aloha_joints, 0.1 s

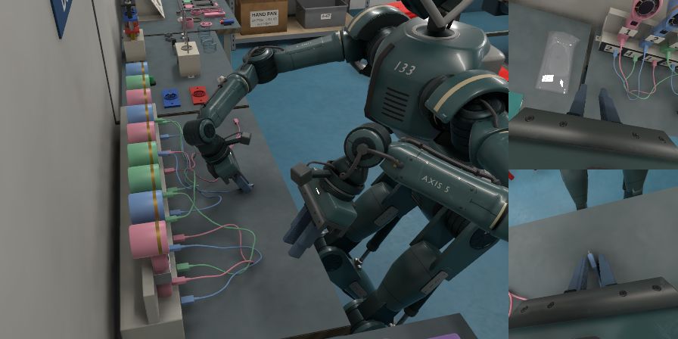R joints 75 19 -91 69 103 -100 -131, 431 -98 15, -52 -1 -85, -3 100 0, 20. L joints 74 84 -58 126 77 -80 42, 436 351 220, 52 0 -86, 0 -100 0, 23. Torso joints 316. Base. Camera 627 926 791, -17 -80 -57, -98 22 -1
[1.287, 1.458, -1.021, 2.202, 1.341, -1.401, 0.735, 0.21, 1.311, 0.331, -1.596, 1.199, 1.794, -1.743, -2.281, 0.19, 0.316, 0.000, 0.000, 0.000]

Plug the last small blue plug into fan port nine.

[1.287, 1.456, -1.020, 2.201, 1.341, -1.403, 0.734, 0.21, 1.309, 0.331, -1.599, 1.198, 1.792, -1.742, -2.281, 0.00, 0.315, 0.000, 0.000, 0.000]
